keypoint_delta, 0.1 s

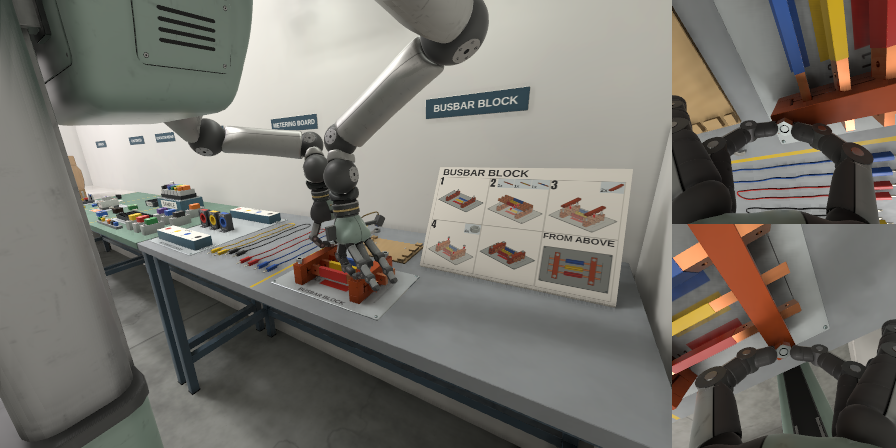R 24 322 633, 8 99 -12, 53 -14 -84, 13, tips 0 -17 130, 23 102 129, 0 14 131, -23 102 130. L -33 322 855, 11 99 7, -87 13 -47, 13, tips 0 17 130, 23 -102 129, 0 -14 131, -23 -102 129. Base. Camera 387, -2 29 96, 100 7 0

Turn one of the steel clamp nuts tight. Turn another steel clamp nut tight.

R505501502502497487478501504t500506495i500496504m500487492r500497503 L498501505514498502495501478t500494495i500505504m500510493r500505504 B500500500
